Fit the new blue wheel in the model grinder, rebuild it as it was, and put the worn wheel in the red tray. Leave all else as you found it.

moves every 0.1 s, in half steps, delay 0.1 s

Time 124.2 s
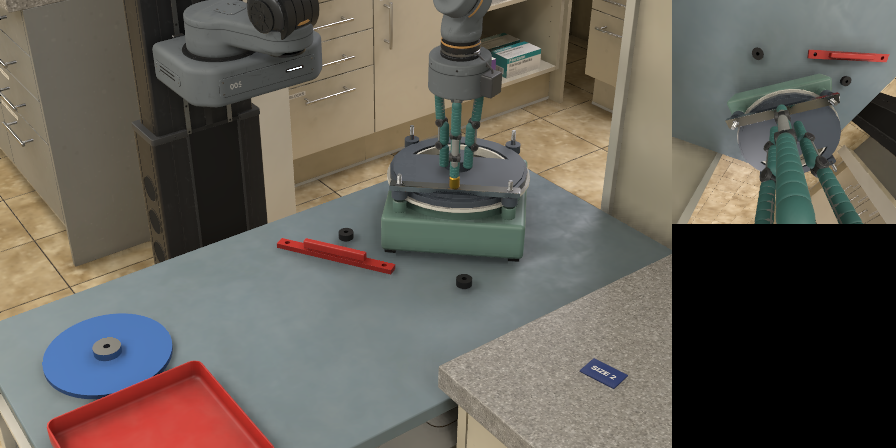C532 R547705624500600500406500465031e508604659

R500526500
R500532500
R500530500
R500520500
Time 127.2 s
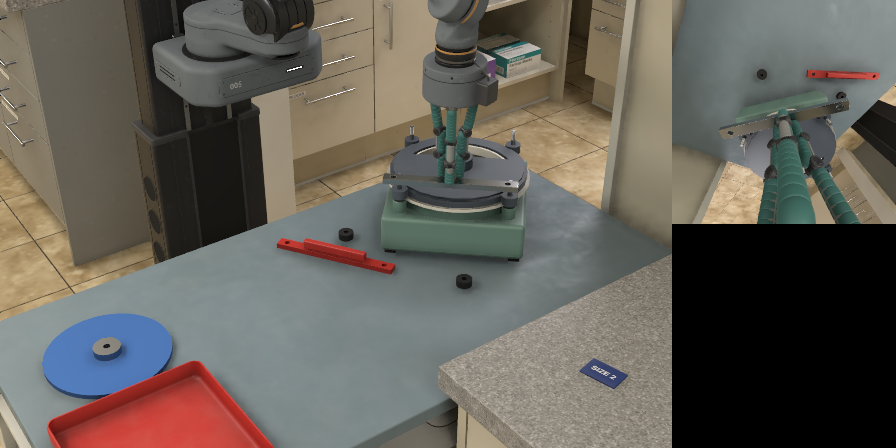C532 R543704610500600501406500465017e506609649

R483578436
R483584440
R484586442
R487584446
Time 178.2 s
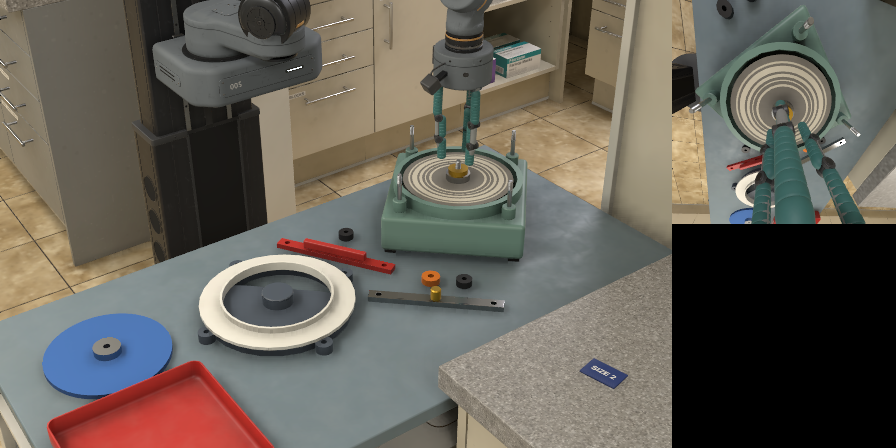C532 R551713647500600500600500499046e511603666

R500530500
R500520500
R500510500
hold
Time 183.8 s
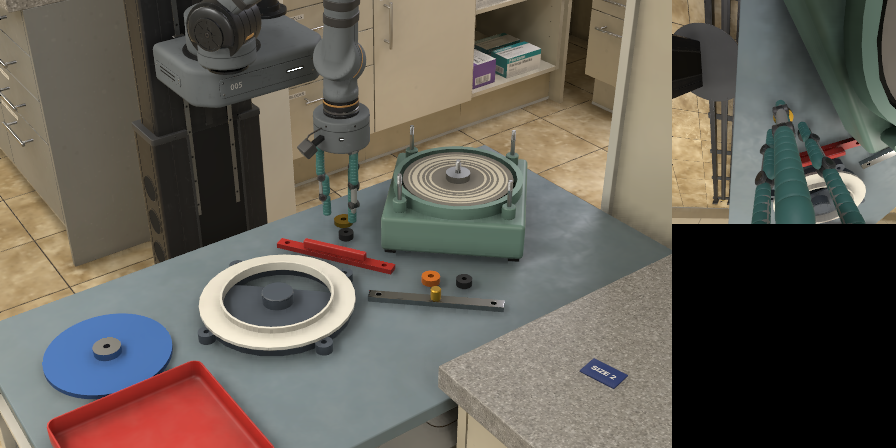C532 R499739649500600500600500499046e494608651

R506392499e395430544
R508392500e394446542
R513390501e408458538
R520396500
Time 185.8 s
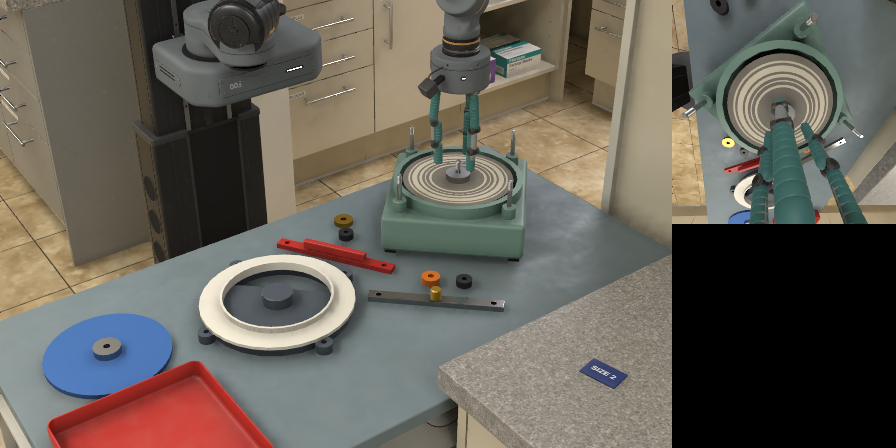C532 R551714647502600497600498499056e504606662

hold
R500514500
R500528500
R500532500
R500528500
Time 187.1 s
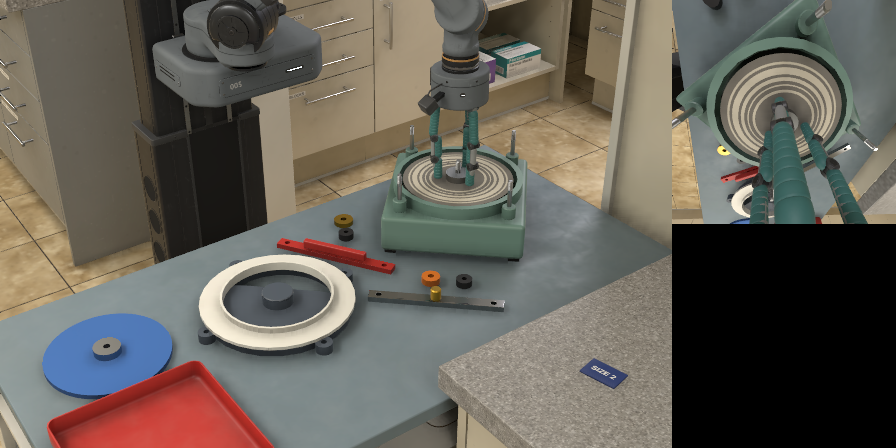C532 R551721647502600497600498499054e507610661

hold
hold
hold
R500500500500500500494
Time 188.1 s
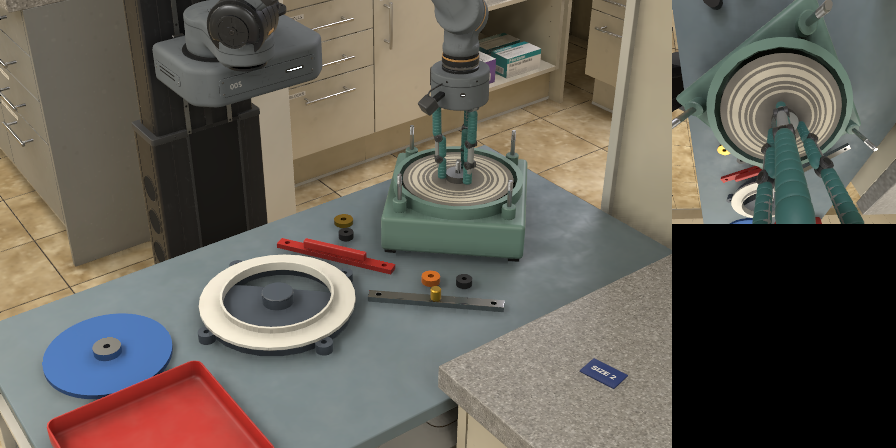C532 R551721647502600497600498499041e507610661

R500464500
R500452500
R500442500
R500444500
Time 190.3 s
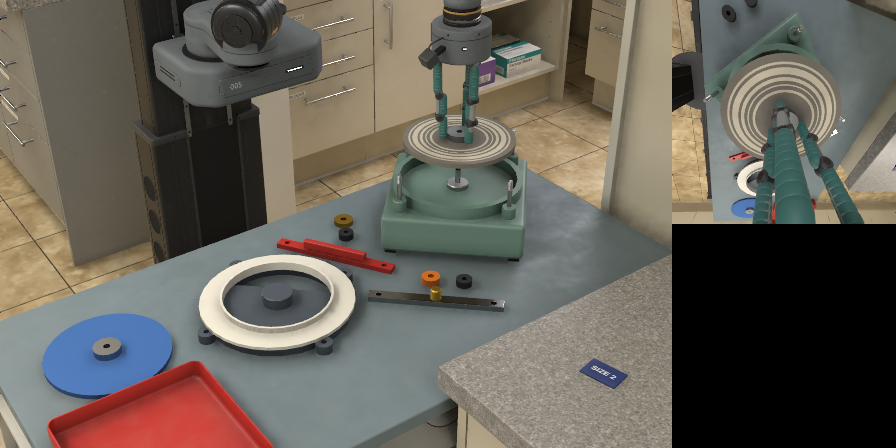C532 R551701647502600497600498499041e499601664

B501479500
B500470500
B500462500
B500455500
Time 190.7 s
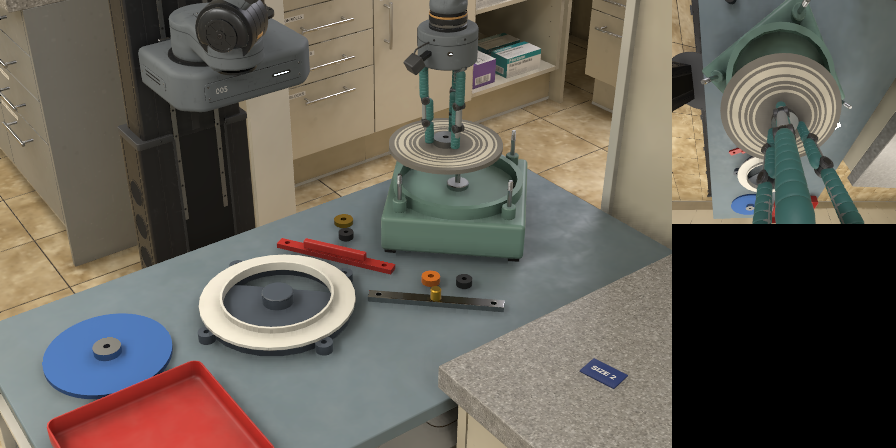C532 R543701642501600497600499499041e493601659

B500449500
B500443500
B500438500
B500434501
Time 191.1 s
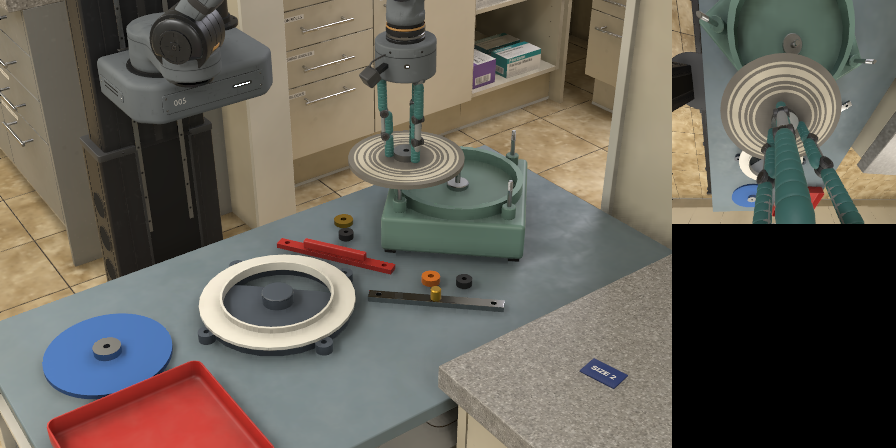C532 R524701629502600497600498499041e475601648

B501431501
B501429500
B500429500
B500430500
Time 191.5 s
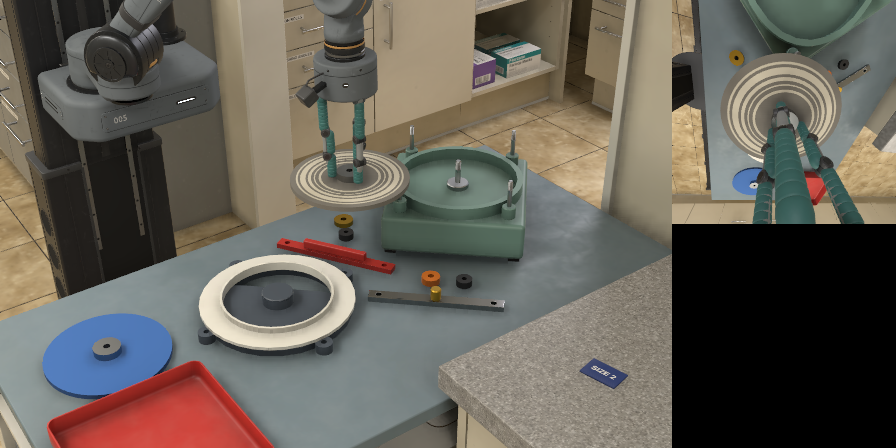C532 R496701610502600497600498499041e444601627

B500431500
B500434500
B500438500
B500443500
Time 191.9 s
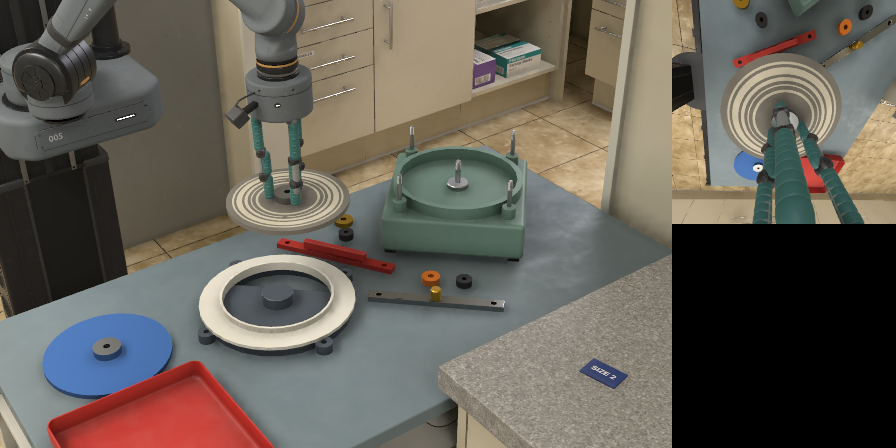C532 R474701596502600497600498499041e425601615

B500448500
B500454500
B500462500
B500470500
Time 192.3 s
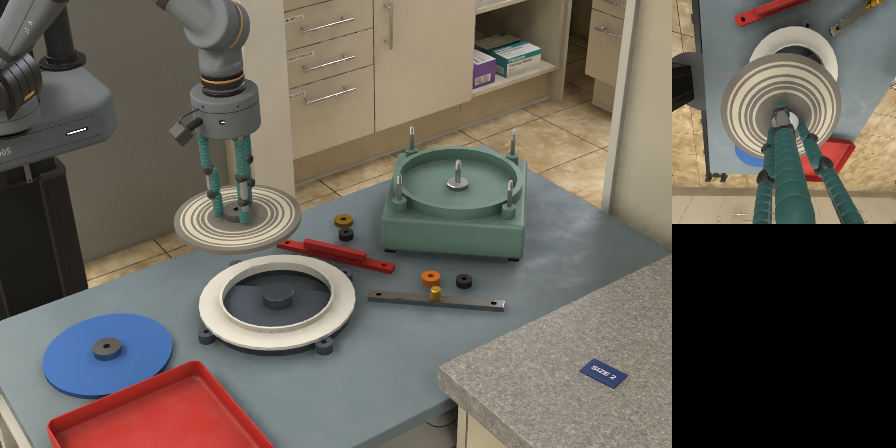C532 R456701584502600497600498499041e406601602

B500478500
B500486500
hold
hold
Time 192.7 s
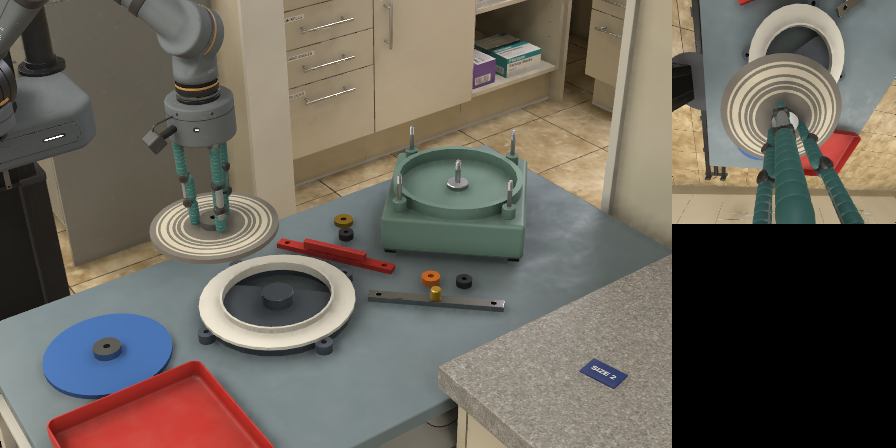C532 R449701579502600497600498499041e397601596

hold
hold
hold
hold
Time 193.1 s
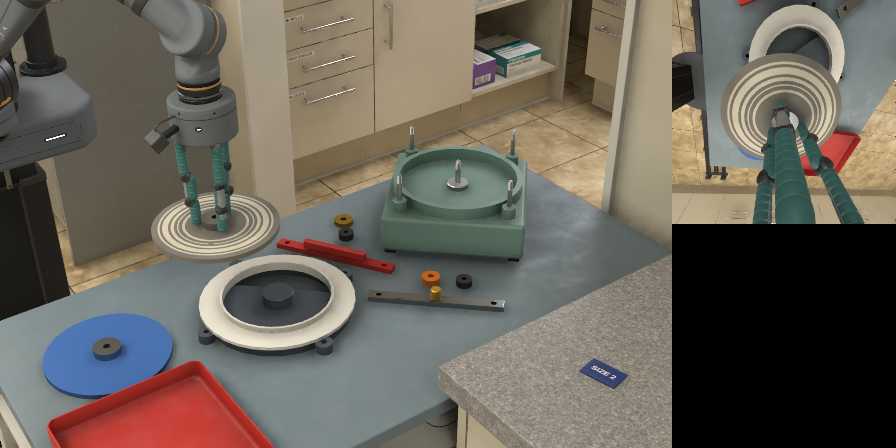C532 R450701580502600497600498499041e398601596

hold
hold
R494502479500502500500
R489510455500504500500
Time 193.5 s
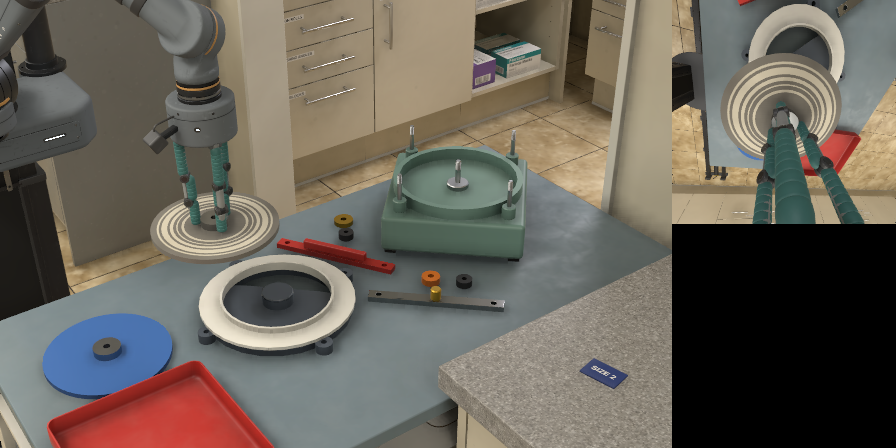C532 R449701578502600497600498499041e398601596

R485518428500506500500
R481524410500506500500
R478528403500506498500
R478528403500506498500
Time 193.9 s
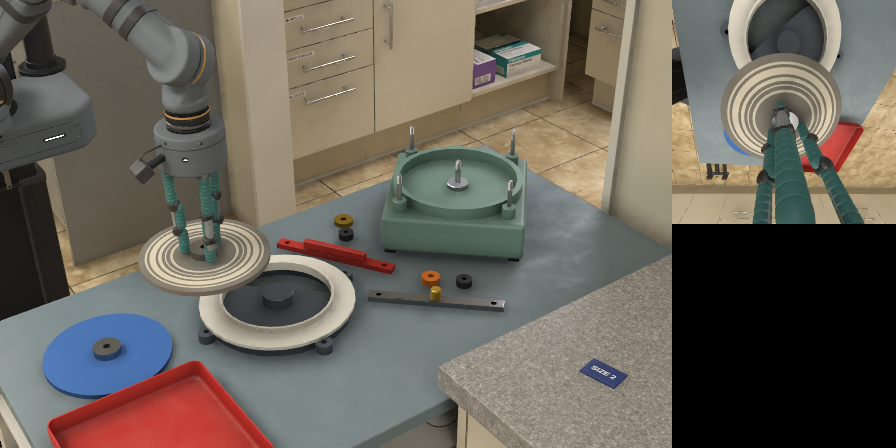C532 R446706563501600498600499495041e398605588

R479526400498506498500
R479526400498506500500
R479526400498506500500
R480526402500506498500
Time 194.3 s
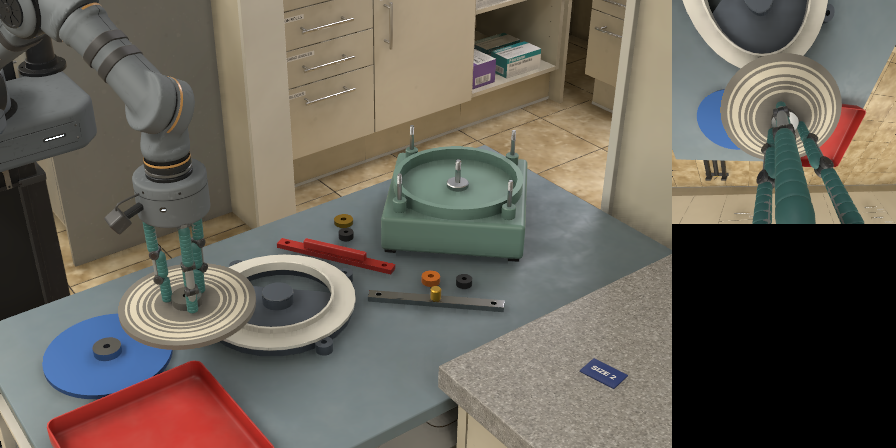C532 R442713541501600498600499491041e398612576

R480526402498506498500
R478528403498506498500
R480528402498506498500
R482530404498506500500
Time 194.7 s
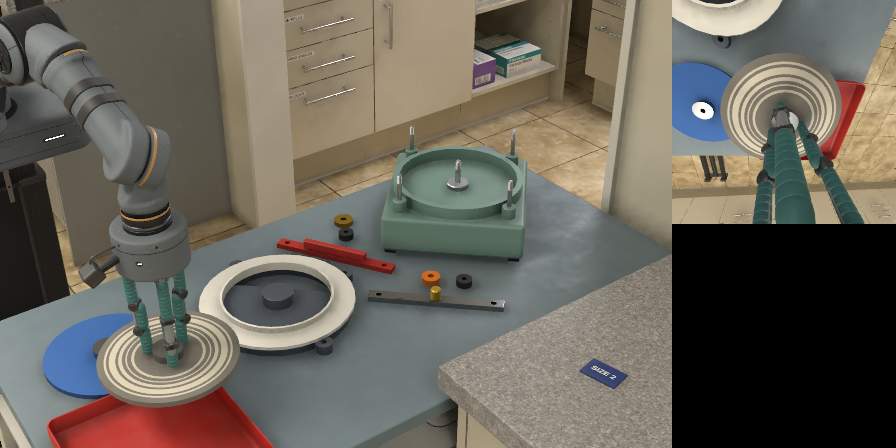C532 R437720520501600498599498486041e398623563

R484532413498506500500
R487534429498504498500
R492530453498504498500
R497522476
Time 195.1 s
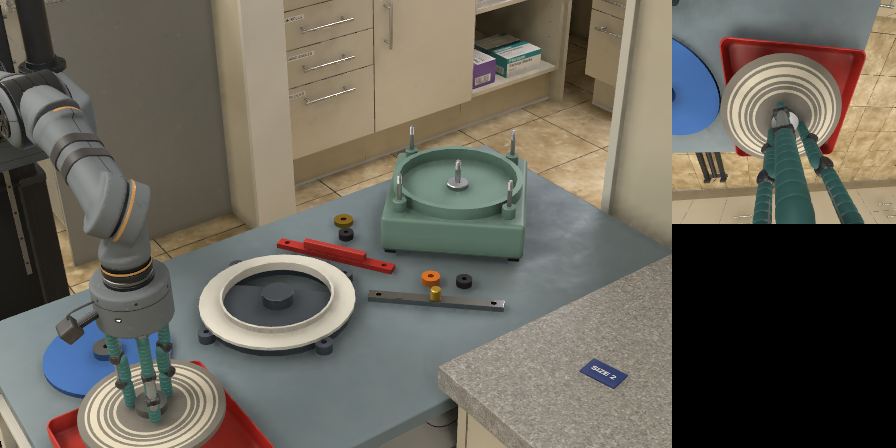C532 R433729502501600498598498482041e398645551

R502510491
hold
hold
hold
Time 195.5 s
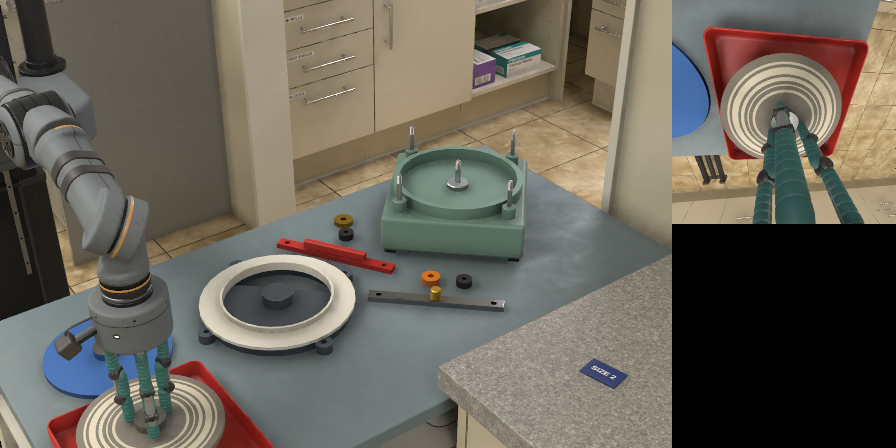C532 R433731501501600497598498482041e398648550

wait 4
R500494502
hold
hold
hold
R503516504
R506536507
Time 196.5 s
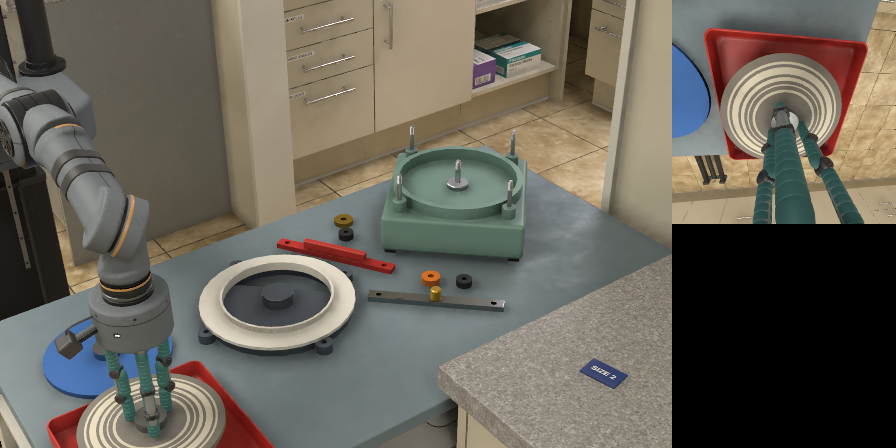C532 R433731501501600497598498482041e399648551

R506540507
R502528502
R498520500
R498516500
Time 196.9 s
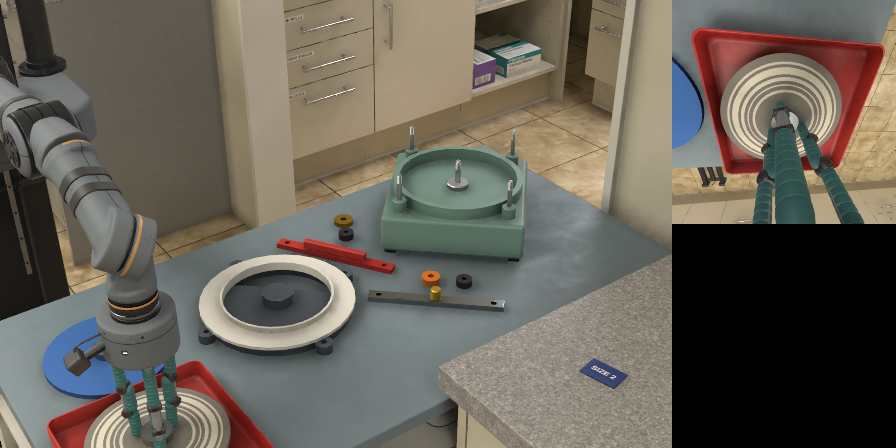C532 R435739502501600497598498482041e400653550

R498510500
R500504500
hold
hold
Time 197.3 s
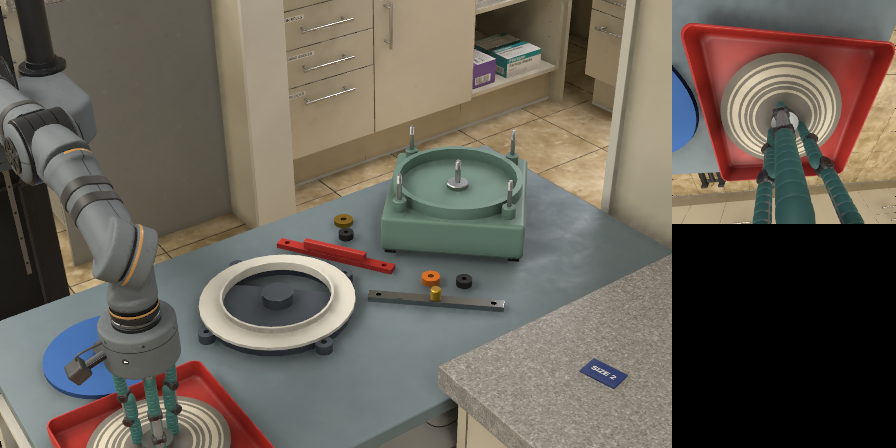C532 R434742502501600497598498482041e400655550

R500504500500500500515
hold
hold
hold
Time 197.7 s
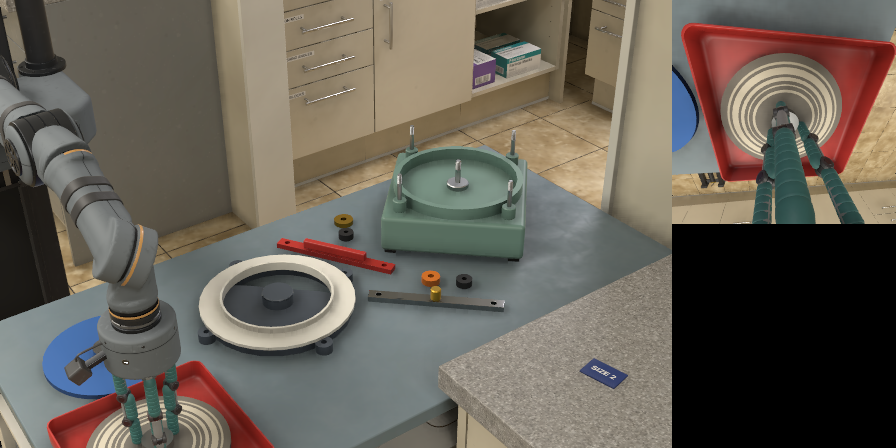C532 R434742502501600497598498482048e400656550

hold
hold
hold
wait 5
R500480500
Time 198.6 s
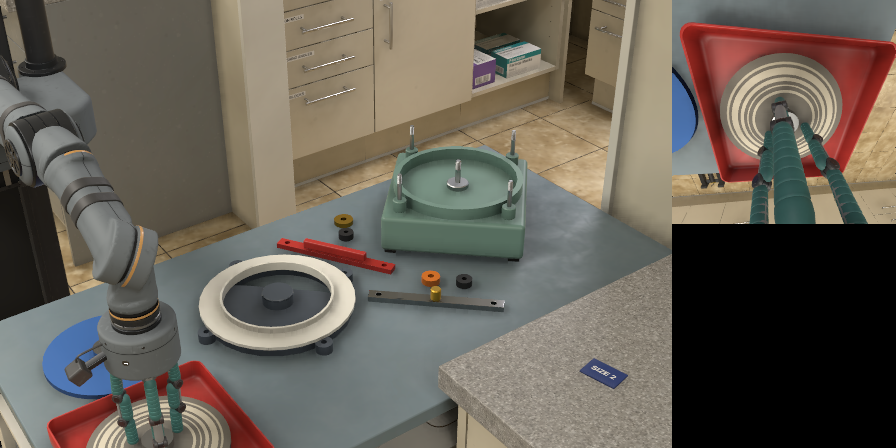C532 R434742502501600497598498482056e400655550

R498456502
R490438519
R478436539
R464456565e461390527
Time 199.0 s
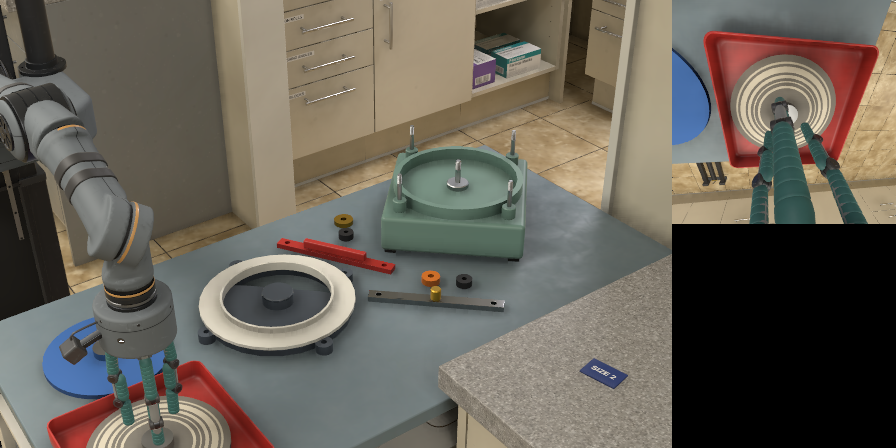C532 R432731506501600497598498482056e397639552

R454482583
R448498593504500501500
R450500594
R451502596505500503500
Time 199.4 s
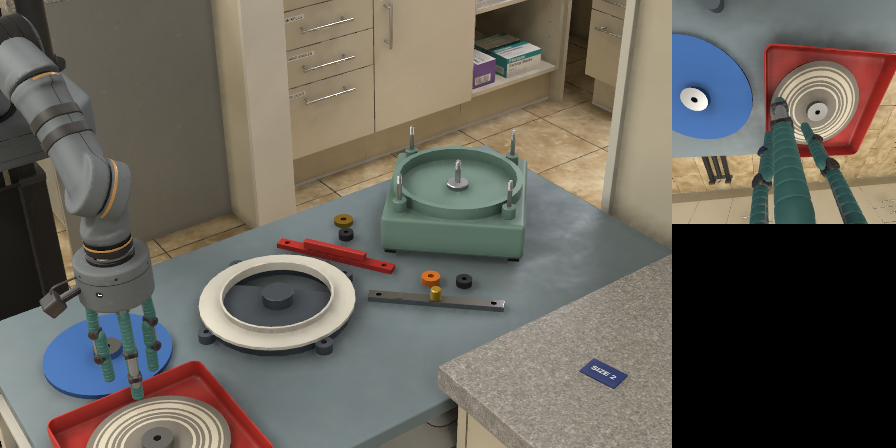C532 R424729521502600497598498482056e390624558

R450502594
R448502593
R450504592505500503500
R456510583
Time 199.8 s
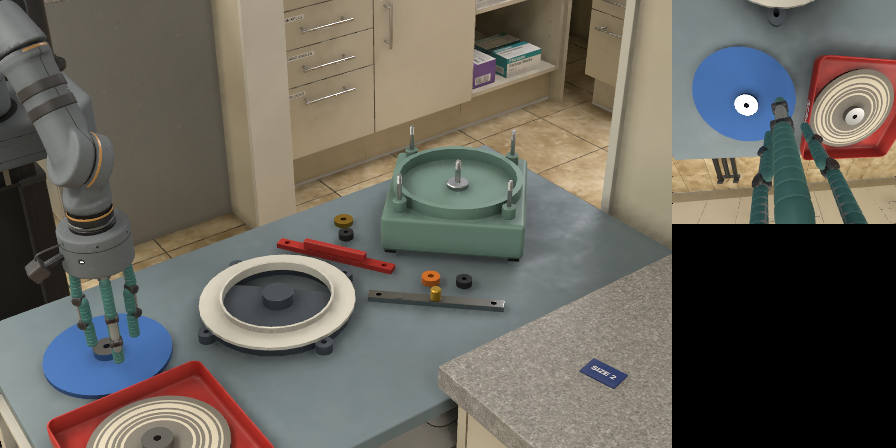C532 R412729544501600498598499482056e382611570

R463518569
R474524544504500501500
R488526521
R497520507
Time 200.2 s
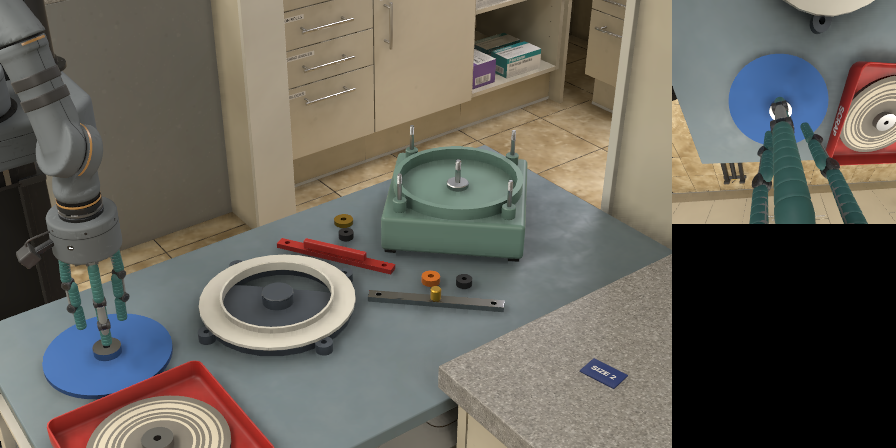C532 R406733554501600499598499482056e382610572

hold
hold
hold
hold
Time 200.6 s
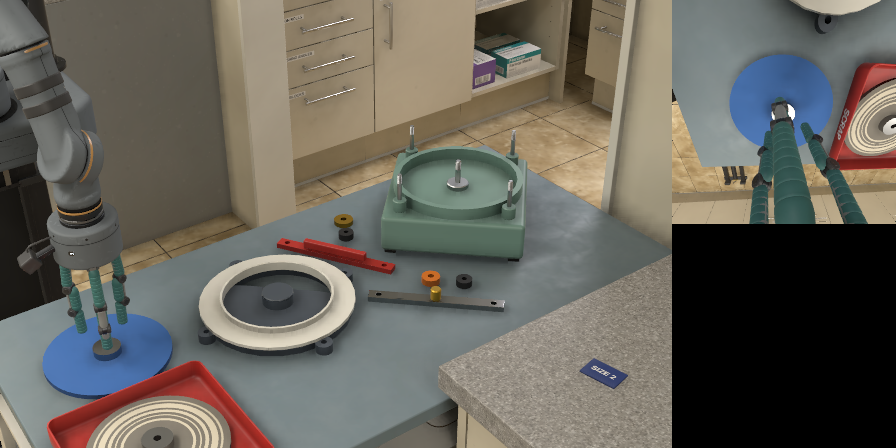C532 R407735554500600500598500482056e382610572

R500516500
R500532500
R500536500
R500530500
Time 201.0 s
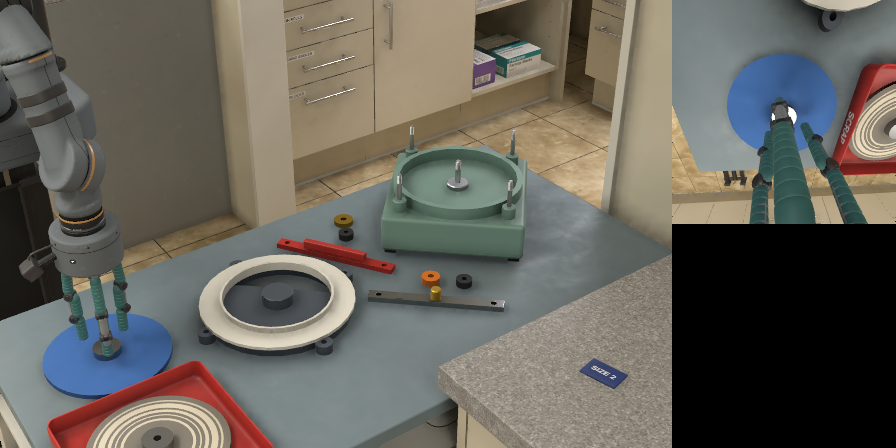C532 R407740554500600500598500482056e385614570

R500520502
R500510500
hold
R500500500
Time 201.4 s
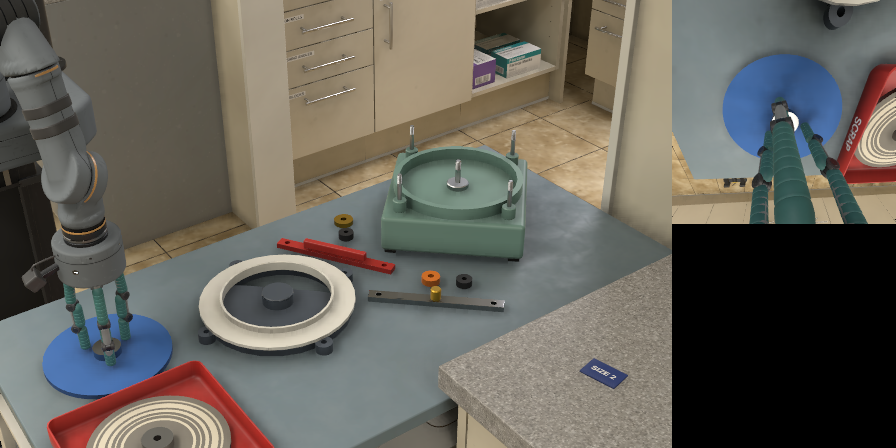C532 R407743554500600500598500482056e386616569

R498500500500500500481
hold
R500500500
hold
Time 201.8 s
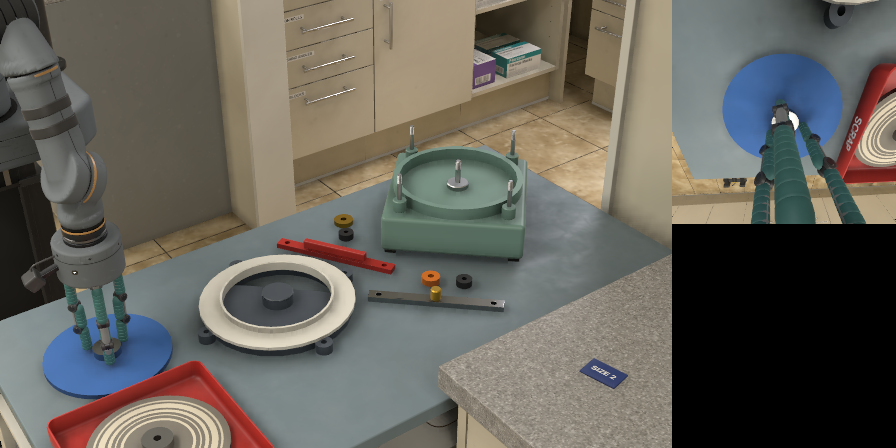C532 R406743554500600500598500482042e386616569

hold
hold
R500500500500500500494
hold
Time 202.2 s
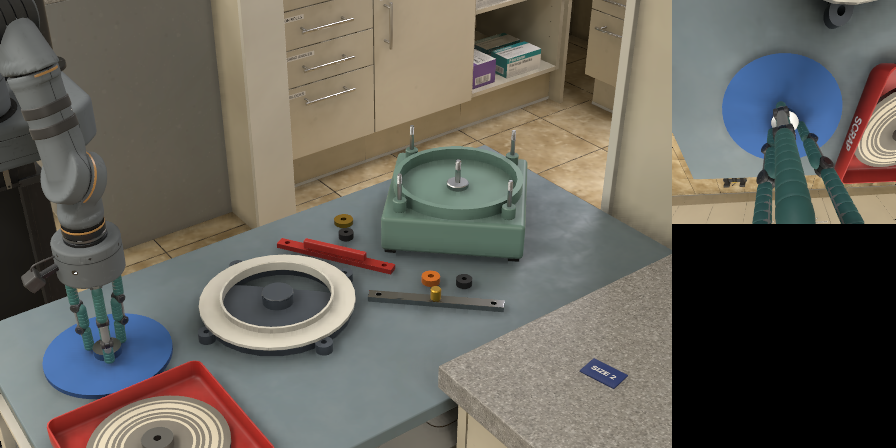C532 R406743554500600500598500482041e386616569

hold
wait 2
R503478504
R509452506
R525424513
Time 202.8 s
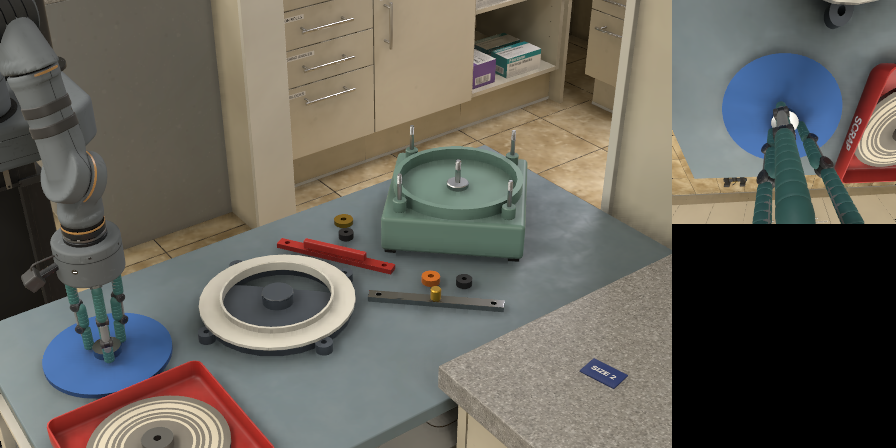C532 R407740554500600500598500482041e385613571

R539410522
R558414533
R572426540
R579436545
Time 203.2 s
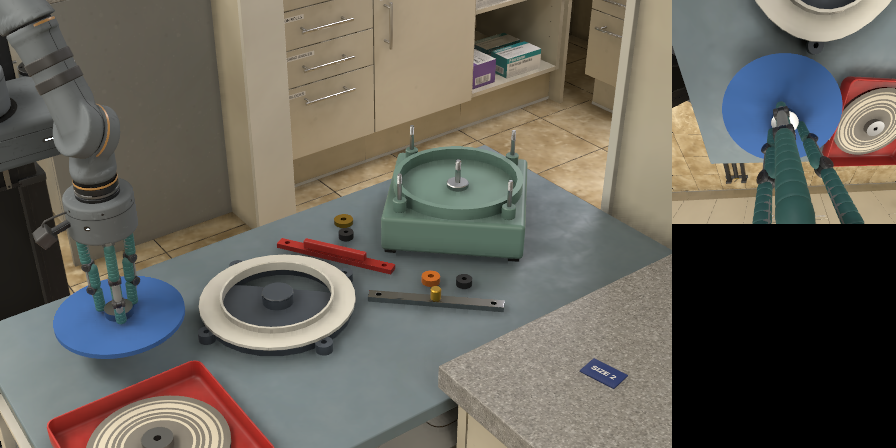C532 R416723560500600500598500482041e385604581

R581442546
R581444546
R581444546
R579446545
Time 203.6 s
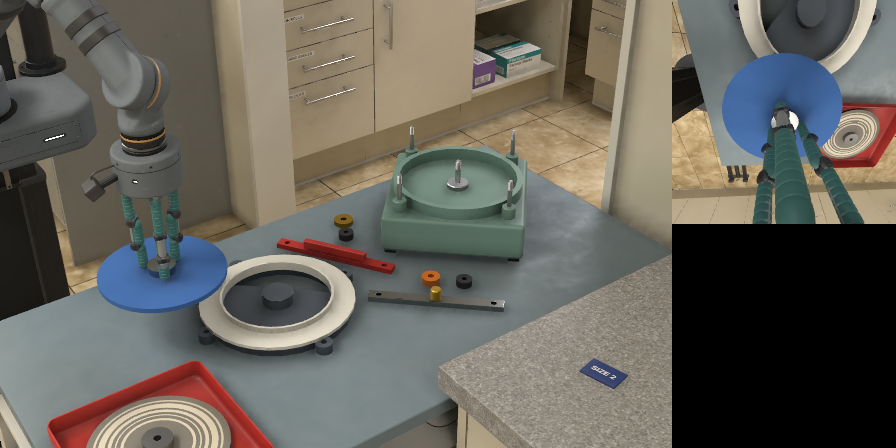C532 R434711570500600500598500482041e392601589

R572450542
R558458535
R544468526
R523482514
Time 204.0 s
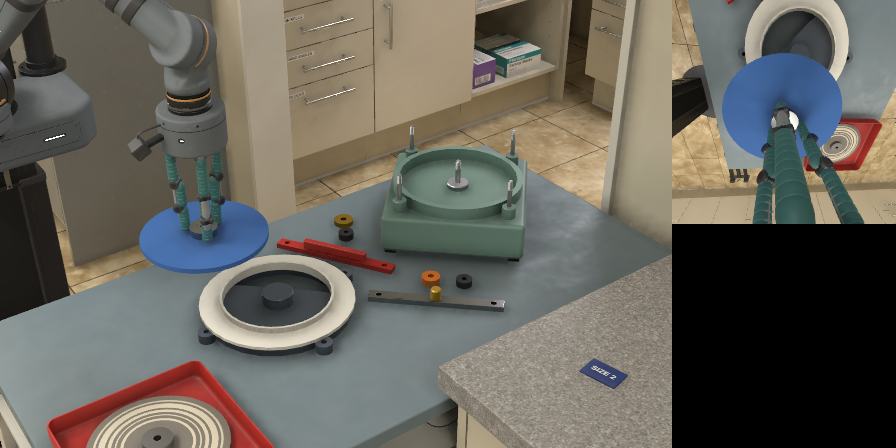C532 R448701579500600500598500482041e398602595

hold
hold
hold
hold
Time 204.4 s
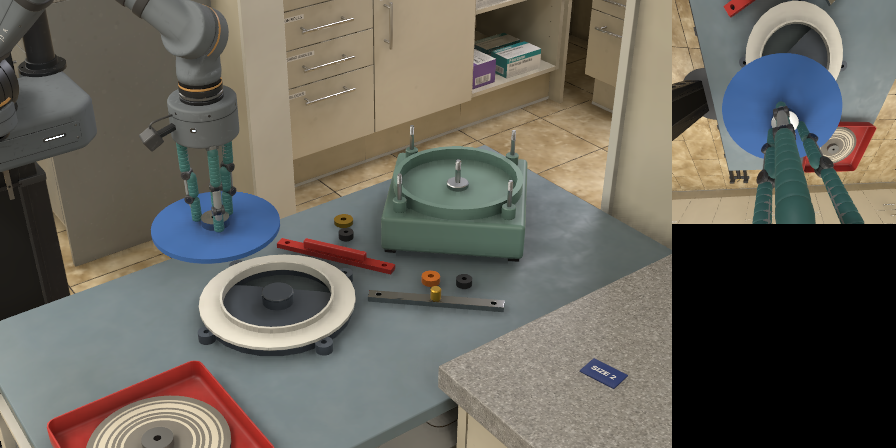C532 R450700580500600500598500482041e399602595

B500505500
B500512500
B500521500
B500530500
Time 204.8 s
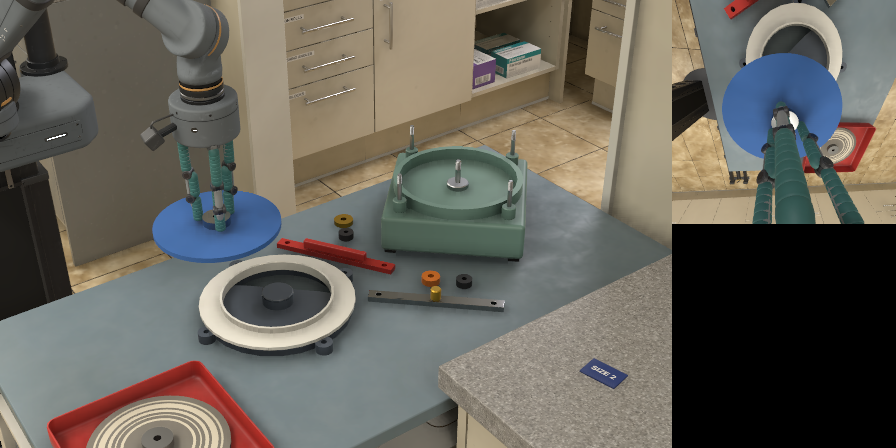C532 R451700580501600500598500482041e400602596

B500538500
B500545500
B500551500
R500496500498500500500 B500557499
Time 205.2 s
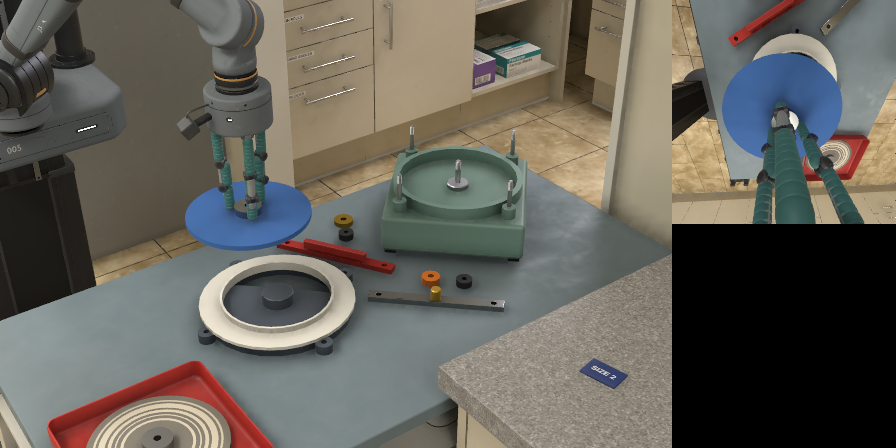C532 R466700591500600500598500482041e418602608

B500562499
B500566500
B500569500
R500496502 B499570500
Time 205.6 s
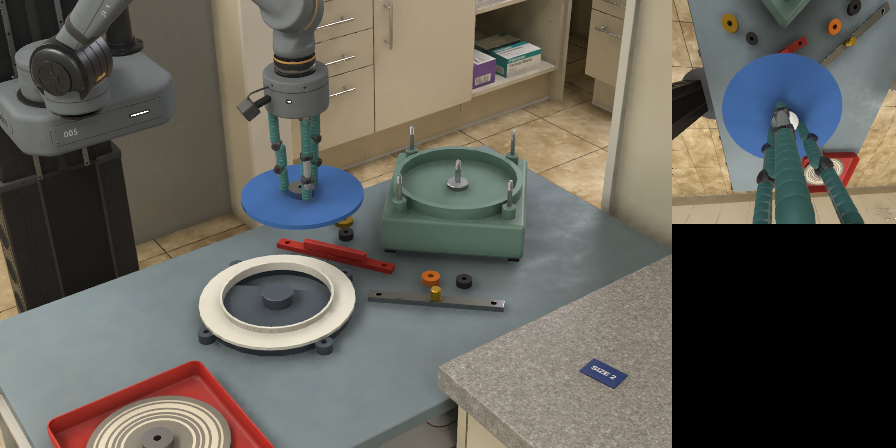C532 R486700603500600500598500482041e435602620

B499571500
B500570500
B500568499
B500566499
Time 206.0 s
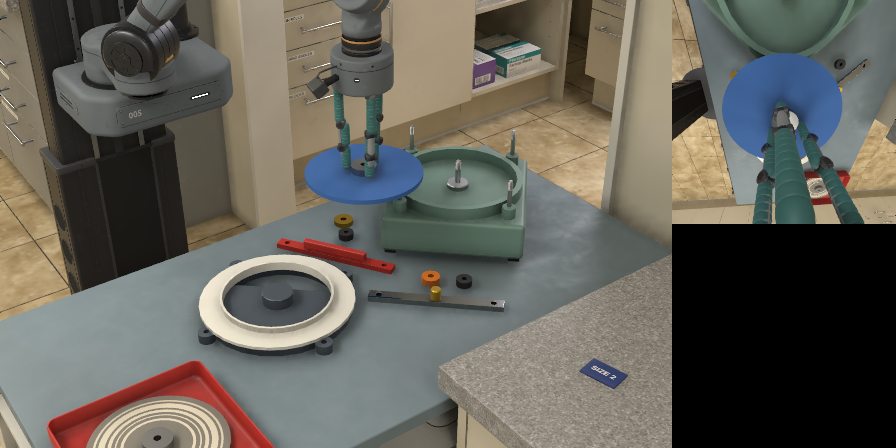C532 R511700621500600499598500482041e460602637

B500562500
B499557500
B499552500
B500545500
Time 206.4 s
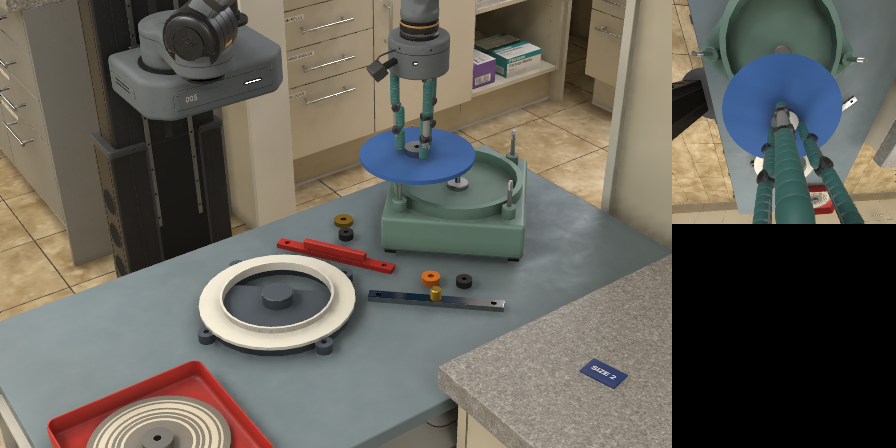C532 R536700637500600499598500482041e487602655

B500538500
B500530500
B500522499
B500513500
